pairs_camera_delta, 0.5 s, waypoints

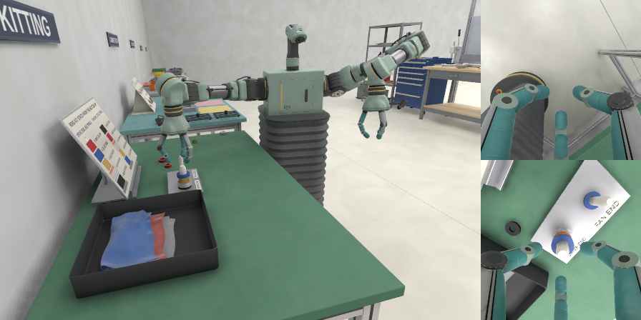R -213 -10 1012, 4 93 36, 93 -17 32, 59, tips 0 -37 147, 33 19 147, -32 19 146. L 517 -97 1113, 6 98 20, 5 20 -98, 38, tips 0 27 146, 23 -13 146, -23 -13 146. Base. Camera 481, -5 -93 -37

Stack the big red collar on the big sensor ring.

R: position x=-83 y=-62 z=+171 rotation rx=-0.5 ry=-5.5 rz=-2.6 grip=+1 thumb thumb_x=+0 thumb_y=+0 thumb_z=+0 index index_x=+0 index_y=+0 index_z=+0 middle middle_x=+0 middle_y=+0 middle_z=+0 | L: position x=+0 y=+0 z=+0 rotation rx=+0.0 ry=+0.0 rz=-0.1 grip=-1 thumb thumb_x=+0 thumb_y=+1 thumb_z=+0 index index_x=+0 index_y=+0 index_z=+0 middle middle_x=+0 middle_y=+0 middle_z=+0 | base forward=+0 left=+0 turn_left=+0.0
